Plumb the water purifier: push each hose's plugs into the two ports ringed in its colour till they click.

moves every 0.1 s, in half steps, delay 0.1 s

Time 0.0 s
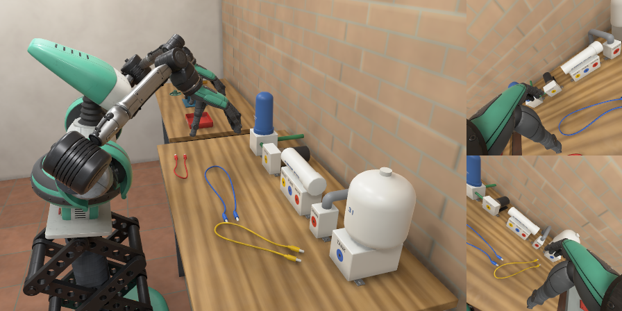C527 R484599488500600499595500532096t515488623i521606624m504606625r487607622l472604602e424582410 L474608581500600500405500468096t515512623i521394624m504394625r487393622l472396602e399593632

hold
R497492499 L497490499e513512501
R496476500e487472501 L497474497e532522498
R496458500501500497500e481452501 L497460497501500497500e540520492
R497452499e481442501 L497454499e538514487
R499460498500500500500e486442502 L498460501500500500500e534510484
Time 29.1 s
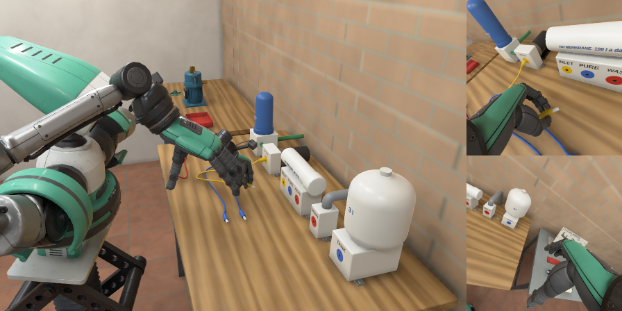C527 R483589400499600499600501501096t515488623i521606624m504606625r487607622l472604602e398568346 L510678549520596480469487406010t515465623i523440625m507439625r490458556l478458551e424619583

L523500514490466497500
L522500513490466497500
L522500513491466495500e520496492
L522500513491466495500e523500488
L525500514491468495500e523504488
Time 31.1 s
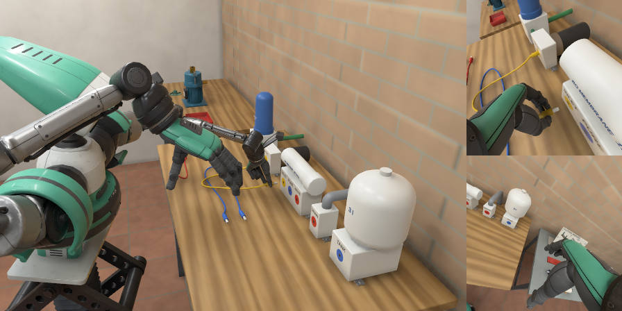C527 R483589400499600499600501501096t515488623i521606624m504606625r487607622l472604602e398568346 L530683558539591483523473407010t515465623i523440625m506440624r490457556l478458550e440623574

L524500505498490505500
L520500503498492505500
L516498502
L510498504501498502500
L508500503
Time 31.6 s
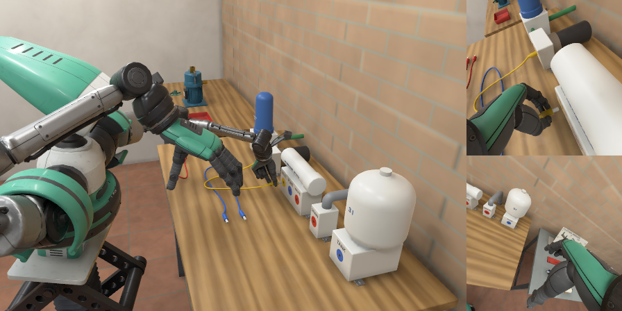C527 R484589400499600499600501501096t515488623i521606624m504606625r487607622l472604602e398568346 L535683560536592484530472409010t515465623i523440625m506440624r490457556l478458550e445624569

L507500501
L507500501
L510498503
hold
hold
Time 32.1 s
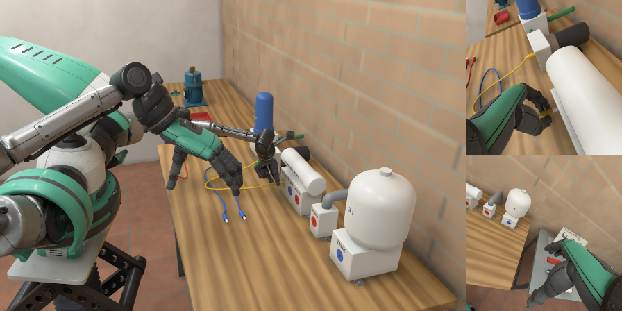C527 R483589400499600499600501501096t515488623i521606624m504606625r487607622l472604602e398568346 L537683560535592484530473409010t515465623i523440625m506440624r490457556l478458550e447624568

L500500500t503488496
Lt503489496
Lt503486495m500507497
L504500500t503484494i499508497m500508496
L507500501
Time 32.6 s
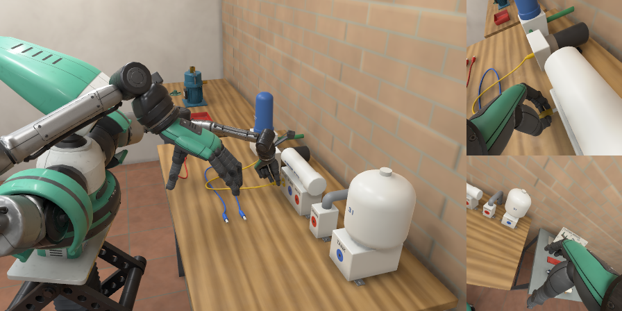C527 R483589400499600499600501501096t515488623i521606624m504606625r487607622l472604602e398568346 L537683560535592484530473409010t515465623i523440625m506440624r490457556l478458550e447624568

L512498502t504481493i499510497m499510496
L514498503t505479492i499511497m499511496
L515498505t505476490i498512496m499512495
L512500502t504481493i498510497m500510496
L509500501499500498500t502493498i500503499m500503499
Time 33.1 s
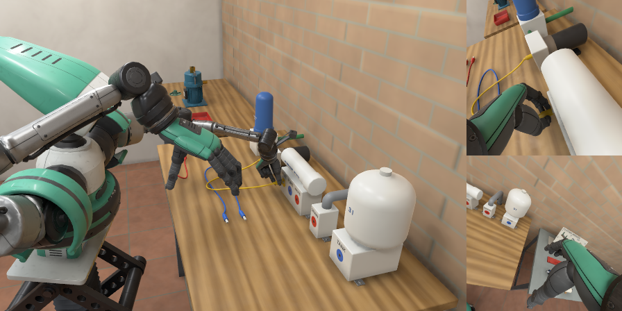C527 R483589400499600499600501502096t515488623i521606624m504606625r487607622l472604602e398568346 L539683561535592484530473409009t513464623i523441625m506440625r490457556l478458550e448624566

Lt501501500i501499500m500499500
L504500500t501501500i500498500
L499502498500498500500t502502500i500498500m500499499
L490504496500488500500t501502500i500498500m500498499
L482504492502478499500t501505500i500495500m500495500r500501501l500501501
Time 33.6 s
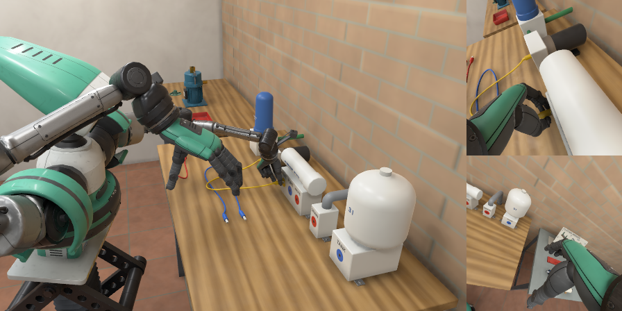C527 R484589400499600499600501501096t515488623i521606624m504606625r487607622l472604602e398568346 L539683561536592484532472409014t514466623i523438626m506437625r490457556l478458550e448625567

L477502492502472499500t501506501r500500503l501503503e503496497
L477502492503472501500t501503501i500499500m500499501r500501504l500501504
L480502493503472501500r500501503l500500505
L482504492501474502500t500497500i500503500r500502507l501501506
L490500496500482500500t500495500i500506500m500505500
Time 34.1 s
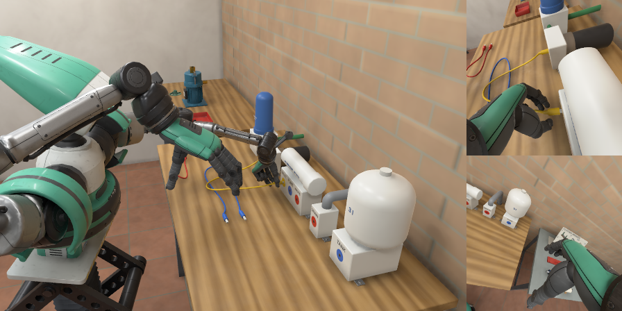C527 R483589400499600499600501501096t515488623i521606624m504606625r487607622l472604602e398568346 L534684559539592496553474419022t515471624i523435626m506434625r490458560l478460556e449625565

L497500499i500506500m500505500l501501503
Lt500496500i500506500m500506500
Lt500496500i500506499m500506499
Lt500501500i500506500m500507499
Li500505500m500507499
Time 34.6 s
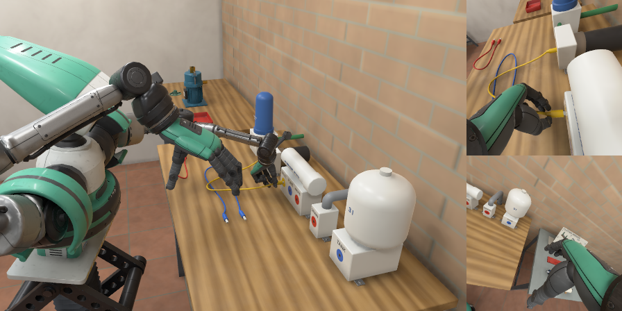C527 R483589400499600499600501501096t515488623i521606624m504606625r487607622l472604602e398568346 L533684559539592498557474422010t515466625i524444625m506439626r490460566l479461560e450625565

Li500505500m500507499
Li500506499m500507499
Li500506499m500507499
Li500501500m500507499
Lt501493499i499504499m499505498
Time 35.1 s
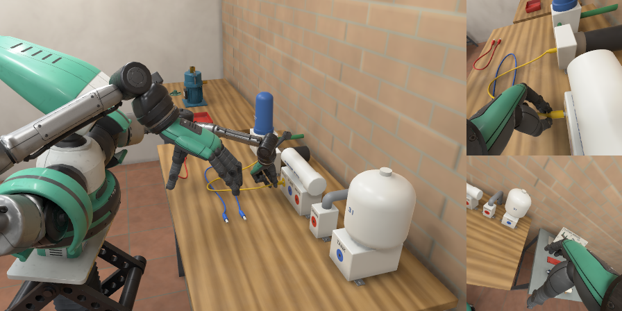C527 R483589400499600499600501501096t515488623i521606624m504606625r487607622l472604602e398568346 L533685559539592498557474422007t514469625i524450626m507444627r490460566l479461560e450625565

Lt502481495i497509497m499510495r500500498l500499498
Lt504470489i495514494m498515491r500500497l501500497
L504498499t506458478i493521489m498522486l501500497
L504498500t507455474i494524487m498522486r500500497l501499497
L507498501i496524487r500500497l501500497
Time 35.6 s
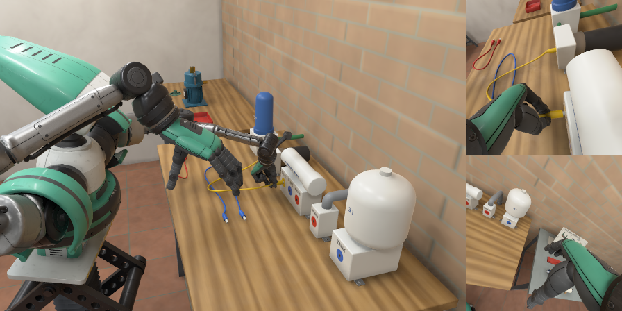C527 R483589400499600499600501501096t515488623i521606624m504606625r487607622l472604602e398568346 L533685559538592498557474422000t513462623i522451625m505451623r490460562l479461556e450625565

L510496504l500500498
L517496504m498519488r500499497l500500498
L521496504i492523487l500500498
L524496505r500499497l500499498
L529496508
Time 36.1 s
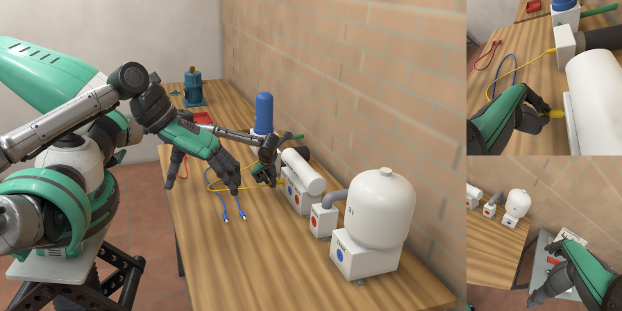C527 R482588400500600500600500502096t515488623i521606624m504606625r487607622l472604602e398568346 L534685560537593498558475422000t512461623i523452625m506453623r490459558l479460553e451625563

L533496508
L536494509r500499499l500499499
hold
hold
hold
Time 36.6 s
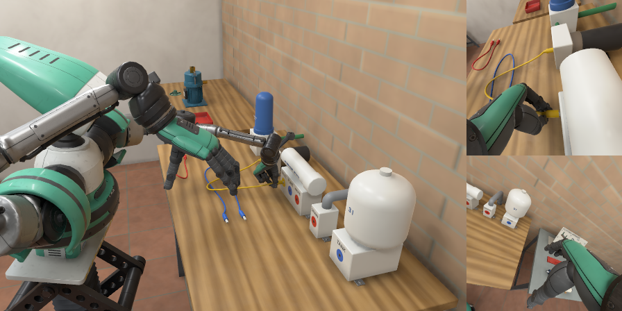C527 R483589400499600499600501501096t515488623i521606624m504606625r487607622l472604602e398568346 L536686560537593498558475423000t509459622i525450626m506452624r490458557l478459551e452626562

Lr500499499
hold
L527492502
L532494500
L532494500
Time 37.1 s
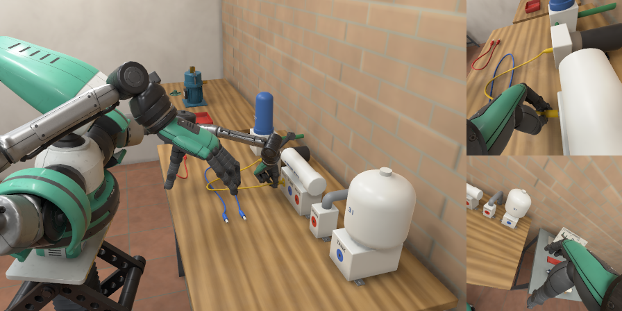C527 R482588400500600500600500502096t515488623i521606624m504606625r487607622l472604602e398568346 L536686560537593498558475423000t508459622i525450626m506451624r490457556l478459551e453626561

L530494499
Lm497521486
Li490526486
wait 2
L513496501t512467481i492523488m498518488r499500501
L501498504t509485493i497508495m499504495r500502503l500501501
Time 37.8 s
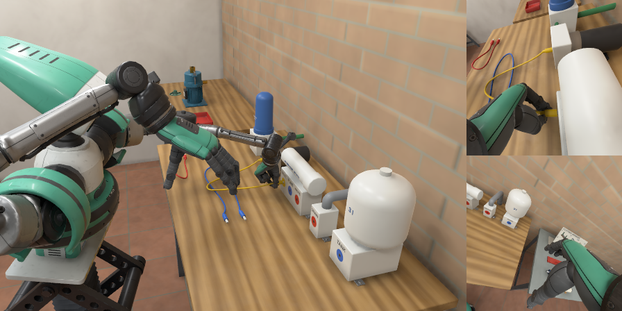C527 R482588400500600499600500502096t515488623i521606624m504606625r487607622l472604602e398568346 L536686560538593498558475423000t508458621i525449626m506450625r490457556l478459551e453626560

L501500504t507508502i499491500m500488500r500501505l501502506
L501498502t506516503i501485500m501483501r500502505l501502507
Lt506520504i501483500r500501504
L497498503t505516502i499489499m500492501r500500502l500500503
Lt501505501i498497500r500500502
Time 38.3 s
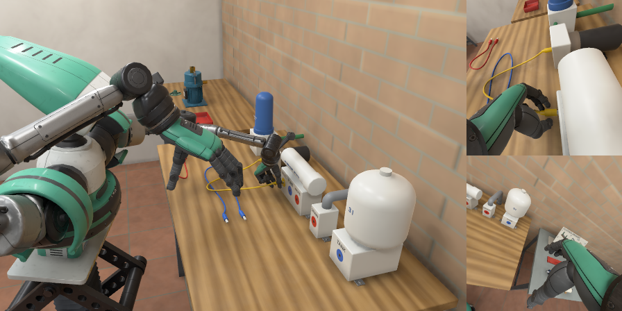C527 R484589400499600499600501501096t515488623i521606624m504606625r487607622l472604602e398568346 L536686560539592498557474422028t516475624i525432625m507433625r490459563l479461558e452626563

L496500500t499499500r500500502
L495498498i500501500r500500502
L492496497499500503500r500500502
L492496497497502503500
L492496497t500497500i500502500m500503500r500501501
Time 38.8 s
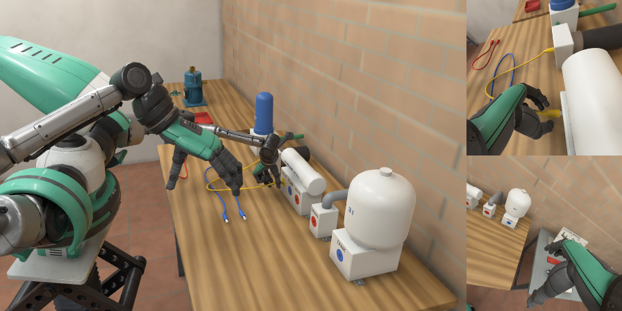C527 R483589400499600499600501501096t515488623i521606624m504606625r487607622l472604602e398568346 L535685560538593497557474422028t515475624i524432625m506432625r490459565l478461559e451626563

L490498497499500503500t501491498i500503499m500504499
L492498497t500498500i500501500m500502500
Lt500496500i500503500m500505500
L500498500498500501500i500502501
Lt500497500i500504500m500505500
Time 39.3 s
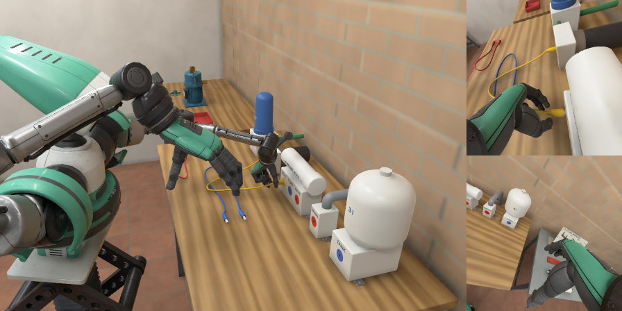C527 R483589400499600499600501501096t515488623i521606624m504606625r487607622l472604602e398568346 L533685559536593496558474422017t515468624i524436625m506437626r490460566l478461559e450626564

Lt500497500i500504500m500505500
Lt500497500i500505500m500506499
Lt500497500i500504500m500506499
L502498499t500496500i500505500m500506499
Lt500501500i500505500m500506499
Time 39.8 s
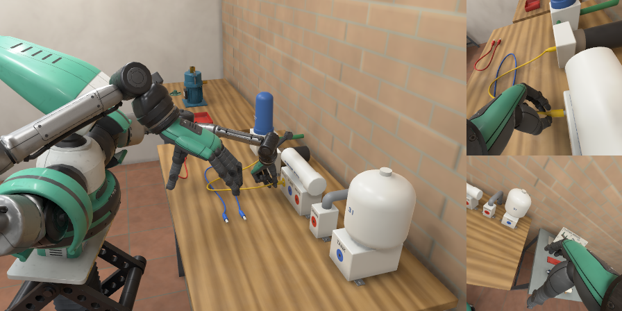C527 R483589400499600499600501501096t515488623i521606624m504606625r487607622l472604602e398568346 L533685559536593496558474422008t515465624i524442625m506442626r490460566l478461559e450626564

Li500505500m500507499
Li500505500m500507499
Li500505500m500507499
Li500505499m499502499
Lt500496499i499503499m499505498
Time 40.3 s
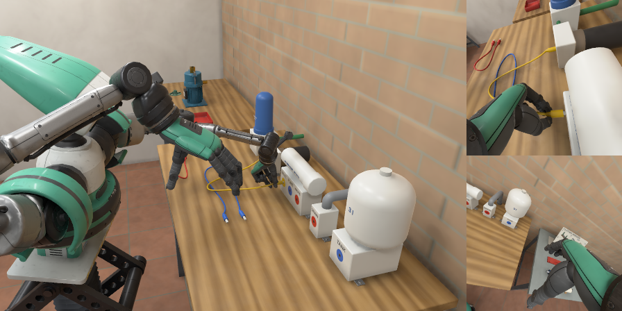C527 R483589400499600499600501501096t515488623i521606624m504606625r487607622l472604602e398568346 L533685559536593496558474422005t515467624i524448626m507446627r490460566l478461559e450626564

Lt502479493i497510496m498513494r500499498l501500499
L504496499t505464483i494517491m498521488r500500497l501500497
L506494500t507457475i493522488m498524485r500500497
L512494502r500500497l501500497
L517492504m498518488r500500497
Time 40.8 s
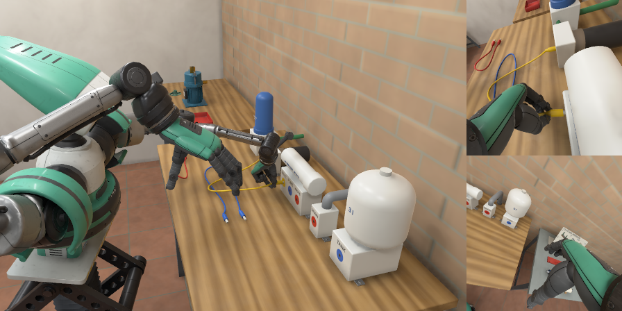C527 R483589400499600499600501501096t515488623i521606624m504606625r487607622l472604602e398568346 L534685559536593496558474423000t514459622i524450625m506454623r490460563l479461556e451626563

L519492505i493522488r500500497l500500498
L523492508i493523488r500500497l500500498
L525492509t508462477l500500498
L530492510m498518488r500499497l500499498
L532492511
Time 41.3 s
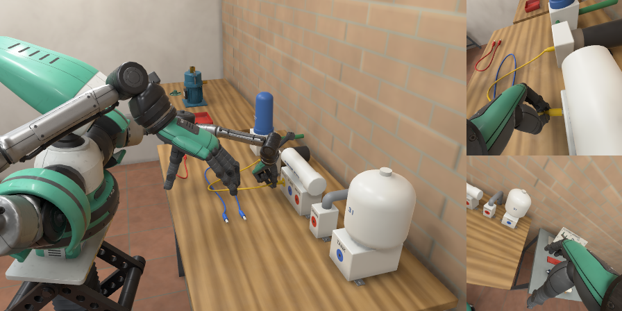C527 R482588399500600500600500502096t515488623i521606624m504606625r487607622l472604602e398568346 L534685559535594495558475422000t513458622i523449626m506453623r490460559l479461553e452626562

L531490513
Li493525487r499499499l500499499
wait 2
Lm498520487r500498499l500499499
L530488511
L532492509
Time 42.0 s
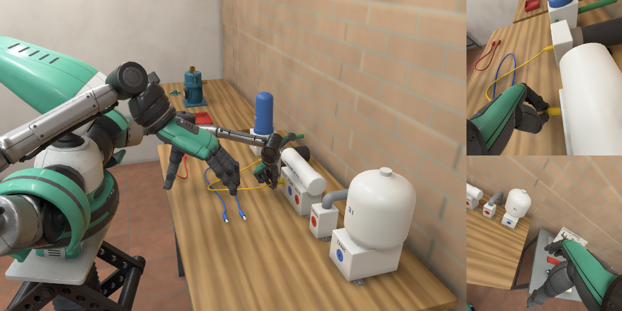C527 R482588399500600500600500501096t515488623i521606624m504606625r487607622l472604602e398568346 L535686559534594495558475423000t513456621i523449626m506452624r490458556l478459551e453626561

L532494509
L533496506
L533498506
hold
hold
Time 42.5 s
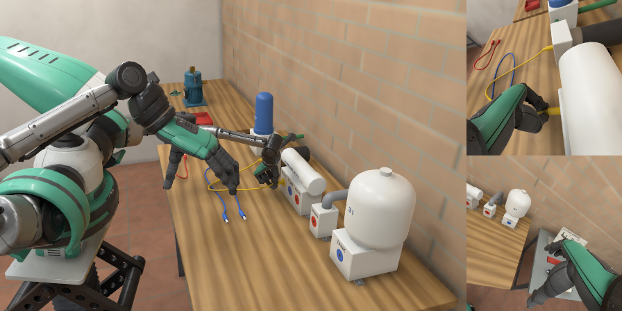C527 R482588400500600500600500501096t515488623i521606624m504606625r487607622l472604602e398568346 L536687559535594496558475423000t514456621i523449626m506452624r490457556l478458551e454627560

hold
L514492503e501490502
L503496501e494490511
L497500499
L495500498t507466480
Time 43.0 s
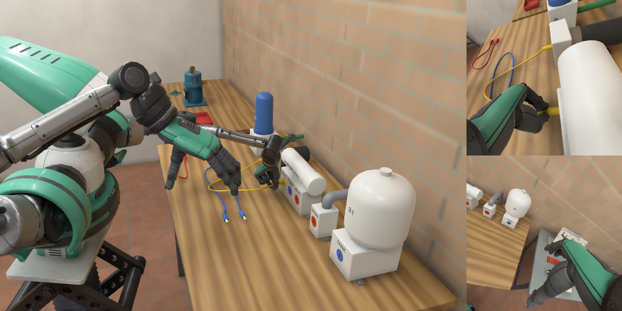C527 R483589400499600499600501501096t515488623i521606624m504606625r487607622l472604602e398568346 L536687559536593496558474423000t514456621i524450626m506452624r490457556l478458551e452626562

Lt504477488i496514493m499510493r500501502l500501501
Lt501500499i499495499m500492499r500501504l501502505
Lt501517503i502486500m501480502r500503507l500501506
Lt502521503i504481501m501479502r500502507l501502507
Li502485501m500482502r500501505
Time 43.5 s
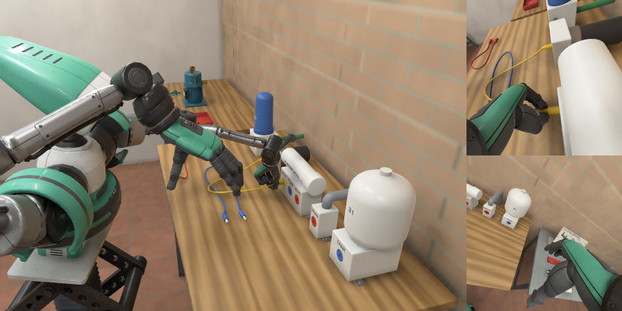C527 R484589400499600499600501501096t515488623i521606624m504606625r487607622l472604602e398568346 L536687558536593495557474422008t515464623i522442625m506439624r490459562l478460556e452626562

Lt500508501m500494500
Lt500502500m499500500r500500502
Lm500503500r500500501
hold
hold
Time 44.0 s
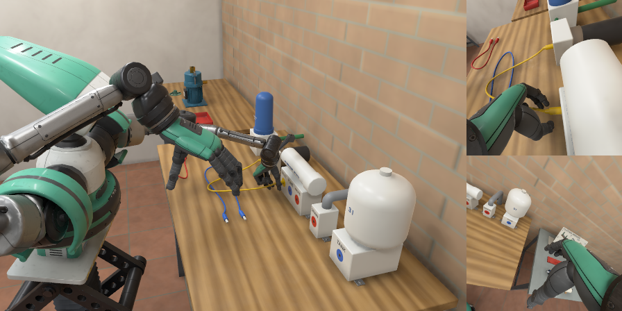C527 R483589400499600499600501501096t515488623i521606624m504606625r487607622l472604602e398568346 L535687559536593496557474422031t516476624i523430626m506430625r490460566l479461559e452626562

hold
L498496501
L487476501
L471456499500502500500
L450448488503514501500
L436450476504530505500
L444462469505544507500
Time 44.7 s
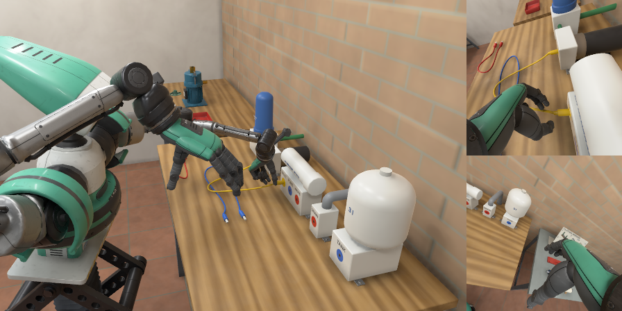C527 R484589400499600499600501501096t515488623i521606624m504606625r487607622l472604602e398568346 L528678557536593494552475418031t516476624i523430626m506431625r490460566l479461559e445622570

L461478466506554509500
L472488464508560510500
L475490465509562507500e475486519
L475492465510562504500e473484519
L473494466510560504500
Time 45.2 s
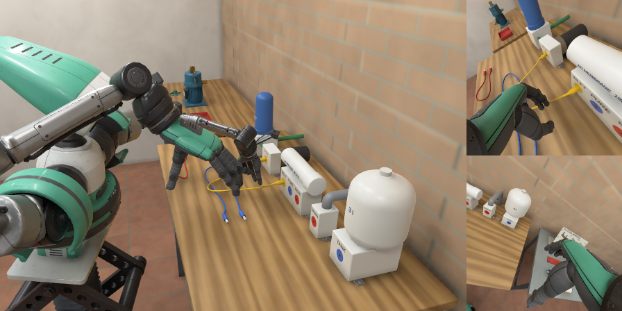C527 R484589400499600499600501501096t515488623i521606624m504606625r487607622l472604602e398568346 L519674548525596486511483402031t516476624i523430626m506431625r490460566l479461559e438620575

L472496464510560504500
L474498463512560502500
L474502463511560500500
L474502463510560498500
L472502464510560498500
